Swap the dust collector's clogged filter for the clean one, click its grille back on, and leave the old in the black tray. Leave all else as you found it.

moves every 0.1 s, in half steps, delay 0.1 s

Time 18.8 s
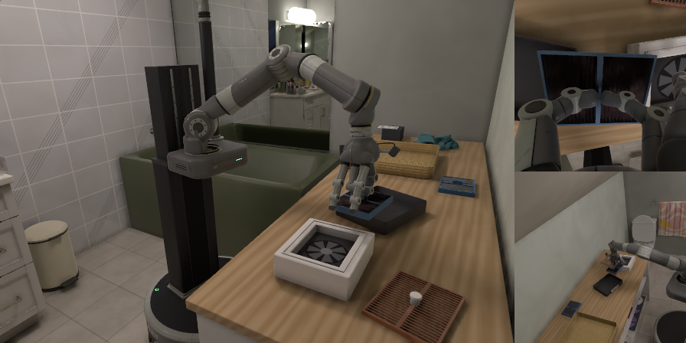C519 R575596469503599485430492429000t500486658i530609669m500510660r470609669e524505563

R559504569503506501500
R559504569502506499500
R556504568500506500500
R557506569500506500500
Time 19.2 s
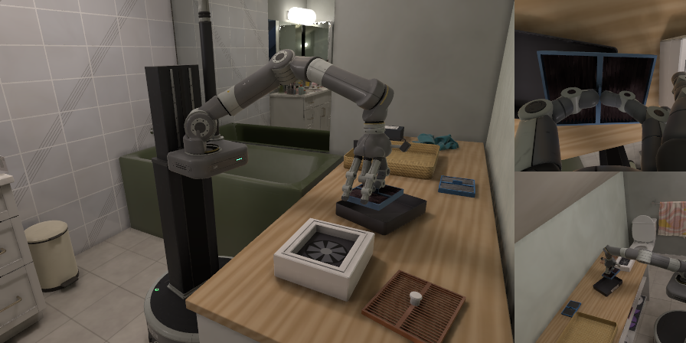C519 R586597482502599486427492432000t500486658i530609669m500510660r470609669e526508569

R558512567499508498500e515530535
R553522560501508497500e517536530
R544528553502508499500e515534522
R529530533500508500500e512526512
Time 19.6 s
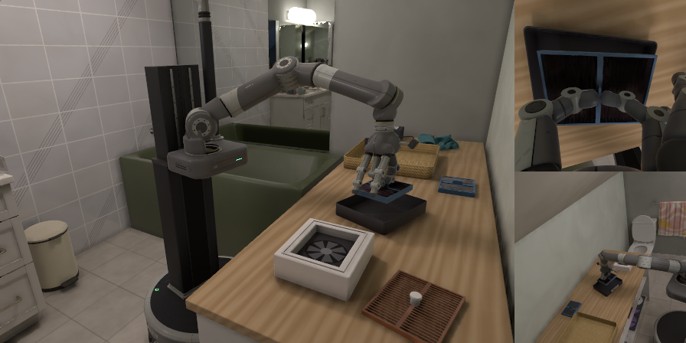C519 R599600497502599485423492437000t500486658i530609669m500510660r470609669e529515576

R516528517500506500500
R504516505502504499500
R500504500
hold
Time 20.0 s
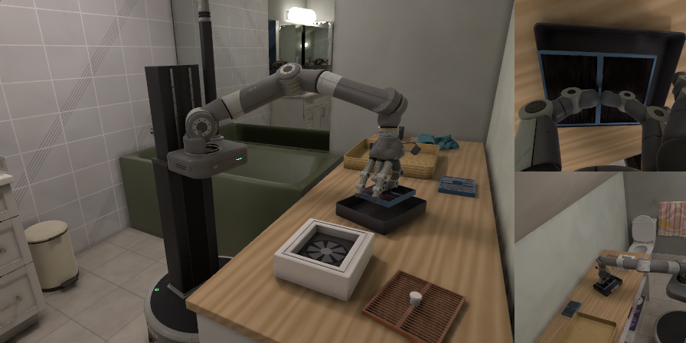C519 R604605502501599486420492441000t500486658i530609669m500510660r470609669e531519578

hold
R501514502
R501530502
R500544500
